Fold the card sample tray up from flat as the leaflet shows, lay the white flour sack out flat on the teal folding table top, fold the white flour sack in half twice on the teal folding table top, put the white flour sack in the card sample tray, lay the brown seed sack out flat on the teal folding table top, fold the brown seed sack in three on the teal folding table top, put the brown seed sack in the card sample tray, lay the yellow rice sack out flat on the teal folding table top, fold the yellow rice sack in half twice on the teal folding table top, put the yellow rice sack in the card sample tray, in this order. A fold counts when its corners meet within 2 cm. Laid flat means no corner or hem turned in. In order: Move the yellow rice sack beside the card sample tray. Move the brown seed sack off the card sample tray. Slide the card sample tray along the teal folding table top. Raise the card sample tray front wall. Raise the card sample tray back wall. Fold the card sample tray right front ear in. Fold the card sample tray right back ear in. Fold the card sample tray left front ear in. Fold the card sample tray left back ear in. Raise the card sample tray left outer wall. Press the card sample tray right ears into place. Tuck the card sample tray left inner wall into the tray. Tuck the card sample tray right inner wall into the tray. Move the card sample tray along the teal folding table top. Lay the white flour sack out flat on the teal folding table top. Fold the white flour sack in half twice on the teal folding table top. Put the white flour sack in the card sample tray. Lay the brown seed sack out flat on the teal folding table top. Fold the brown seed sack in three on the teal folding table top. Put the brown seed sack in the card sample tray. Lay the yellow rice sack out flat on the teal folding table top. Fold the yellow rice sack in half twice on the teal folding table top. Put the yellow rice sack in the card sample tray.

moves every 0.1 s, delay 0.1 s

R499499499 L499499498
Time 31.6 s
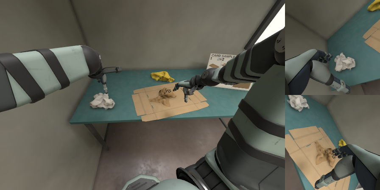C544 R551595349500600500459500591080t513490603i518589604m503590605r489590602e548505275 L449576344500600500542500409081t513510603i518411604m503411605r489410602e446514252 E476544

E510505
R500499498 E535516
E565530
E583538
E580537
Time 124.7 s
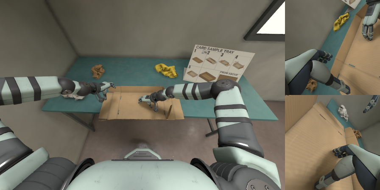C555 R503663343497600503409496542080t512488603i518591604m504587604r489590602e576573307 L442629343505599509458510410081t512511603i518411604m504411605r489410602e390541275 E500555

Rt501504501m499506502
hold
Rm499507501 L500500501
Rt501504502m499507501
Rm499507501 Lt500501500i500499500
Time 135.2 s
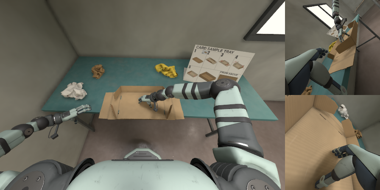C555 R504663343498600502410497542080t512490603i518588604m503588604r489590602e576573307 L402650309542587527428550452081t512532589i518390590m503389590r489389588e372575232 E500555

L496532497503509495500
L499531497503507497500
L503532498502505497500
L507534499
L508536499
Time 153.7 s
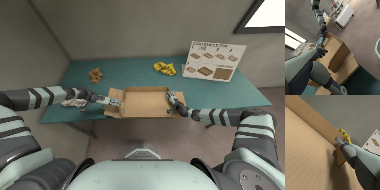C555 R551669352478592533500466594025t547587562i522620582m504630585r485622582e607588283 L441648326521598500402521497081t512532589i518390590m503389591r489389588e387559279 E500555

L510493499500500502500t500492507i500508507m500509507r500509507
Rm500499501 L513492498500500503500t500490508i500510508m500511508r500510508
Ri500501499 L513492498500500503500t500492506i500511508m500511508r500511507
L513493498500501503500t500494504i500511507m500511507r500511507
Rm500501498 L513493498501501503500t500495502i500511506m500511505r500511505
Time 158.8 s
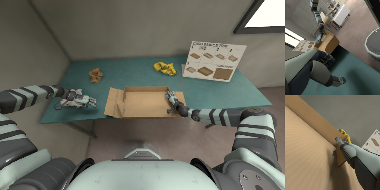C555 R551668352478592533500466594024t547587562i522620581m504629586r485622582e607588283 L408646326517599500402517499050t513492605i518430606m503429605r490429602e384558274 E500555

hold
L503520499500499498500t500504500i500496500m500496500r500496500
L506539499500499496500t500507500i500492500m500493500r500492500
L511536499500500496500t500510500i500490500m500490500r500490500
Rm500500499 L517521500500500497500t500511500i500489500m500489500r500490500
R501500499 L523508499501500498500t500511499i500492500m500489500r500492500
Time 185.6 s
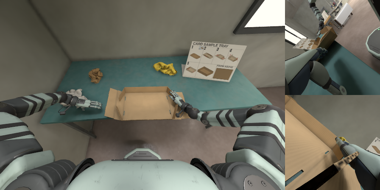C555 R557666349468588536483458589024t547587563i522619582m504628587r485622582e608581283 L405658326521598501402521495081t513531589i518390590m503389591r489389588e384568275 E500555

R500505496495500500500m501501499
R500506496494500500500
R500505498495500500500i497500501m501501498
Rm500501498
hold
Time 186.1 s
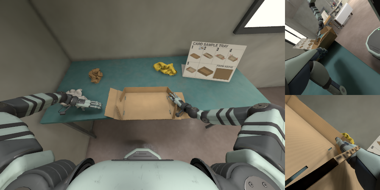C555 R557668347468590528483465592024t547587563i523619582m504628587r485622582e608580283 L405658326521598501402521495081t513531589i518390590m503389591r489389588e384568275 E500555

R501500499i497501499
hold
R500493499
R500478499m500500501
R500466499i499501499
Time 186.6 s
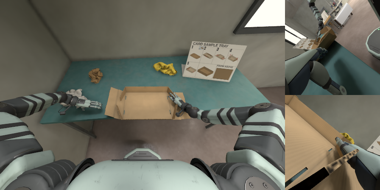C555 R557666347468591528483466593025t547587563i521620582m504629585r485622582e608579283 L405658326521598501402521495081t513531589i518390590m503389591r489389588e383568275 E500555

R499463498
R492466492497499498500i501501499m500500499
R481473482492498493500i501500500m500500499
R472478474487497490500
R467480470485496489500i501500500e482464515
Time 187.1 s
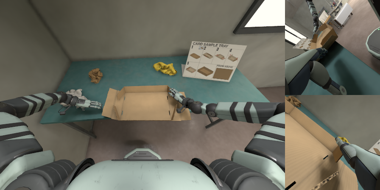C555 R551650342473594520480475595025t547587563i521621581m503629585r485622582e612565278 L405658326521598501402521495081t513531589i518390590m503389591r489389588e383568275 E500555

R467482468485497489500i501499500m500500501
R467482467485497488500
R468482468485497488500
R468483469484497488500m500500499
R467483468484497488500
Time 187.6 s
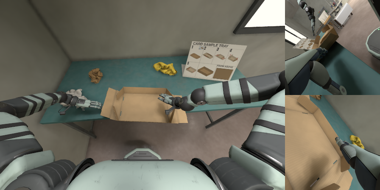C555 R534639324493599492473506596025t547587563i522620581m503629586r485622582e595543288 L405658326521598501402521495081t513531589i518390590m503389591r489389588e383568275 E500555

R467483468485497488500
R475487474488498490500m500501498
R489493487494500495500
R498498496
Rm500502497
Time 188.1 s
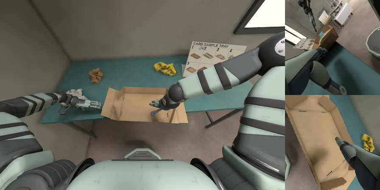C555 R522633312509596472473529592024t547587563i522620581m503627588r485622582e569527293 L406659326521598501402521495081t513531589i518390590m503389591r489389588e384568275 E500555

hold
Rt502499500i500500501m500501499
Rt519484507i499498503m500499501
Rt525457521i497494506m500495502r501497503
Rt509428532i496491507m500488503r503495503
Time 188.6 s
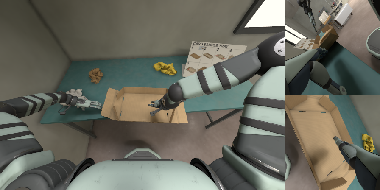C555 R521633312509596472473529592030t557580566i522619583m503626589r485622582e568527292 L406658326521598501402521495081t513531589i518390590m503389591r489389588e384568275 E500555

Rt472413528i497492506m500489500r504491505
Rt446422509r503494502
Rt453452496m500495499r501498500
Rt474475489m500497500r501498500
Rt490490493
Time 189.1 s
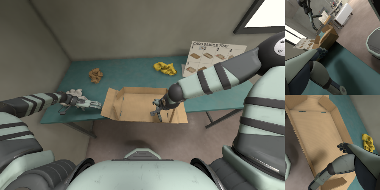C555 R521633312509596472473529592080t520476595i518610590m504612591r489613587e568527292 L406658326521598501402521495081t513531589i518390590m503389591r489389588e384568275 E500555

Rt496496496
Rt496499498
R494505495500501500500t498502502i500496503m500496503r500496503
R481516486500503500500t499506505i500493506m500493506r500493506e473512515
R474525482500504500500t500509507i500490508m500490508r500490508
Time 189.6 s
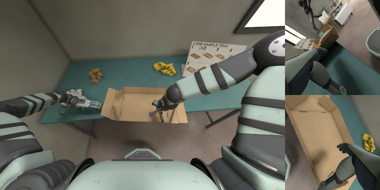C555 R519635311508596472474529592080t512470591i518608592m504609593r490609589e566528293 L405658326521598501402521495081t513531589i518390590m503389591r489389588e383568275 E500555

R479528486500504501500t501510507i500489508m500489508r500489508
R489529491i500494504m500494504r500494504
R497528495t500505503i500495503m500495503r500495503
R501527499500500500500t500503502i500496502m500498501
R501525502t500507502i500489504m500493502
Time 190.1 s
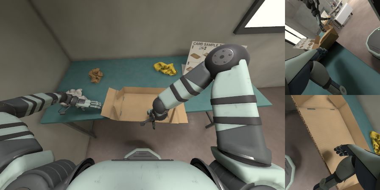C555 R511650305507596472478529593080t513482599i518596600m504597601r490597598e552539302 L406658326521598501402521495081t513531589i518390590m503389591r489389588e384568275 E500555

R501518505t500496497i500499500m500499500
R501508510t500498499
R501502514t500503501i500501500m499500500
R502500515t500519505i499490503m500494501
R502499515t500499499i500502499m500501500
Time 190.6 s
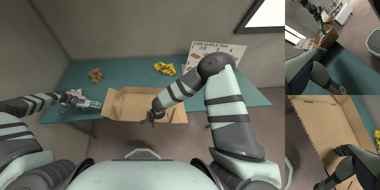C555 R512657311507596471478529593080t513486601i518592602m503594602r490596599e551546305 L406658326521598501402521495081t513531589i518390590m503389591r489389588e384568275 E500555

R501499515t500494498i500505498
R501500512t500490497
R501500505t500495498
Rt500497499
Rt500499500
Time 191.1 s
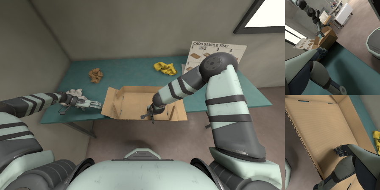C555 R512657317507596471478529593080t513481599i518595601m503596602r490596599e553546305 L406658326521598501402521495081t513531589i518390590m503389591r489389588e384568275 E500555

Rt500501501
Rt500502501
hold
R501502499499500500500t500502500
R501506499497500500500
R501508499497500500500
R501507500497500499500t499502501
